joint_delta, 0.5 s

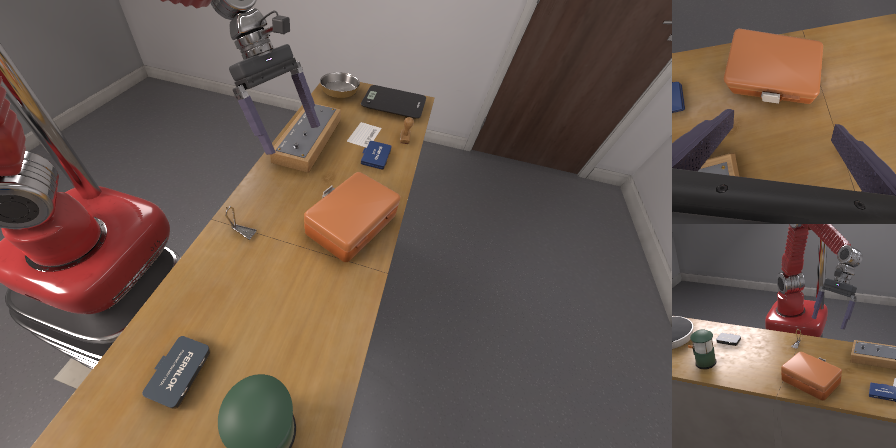R joints -43 10 96 -30 64 76, 516 293 1099, 46 -18 -87, -37 -93 -1, 128. Camera 780 -266 1521, -17 63 -76, 95 32 5

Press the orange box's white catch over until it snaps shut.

done
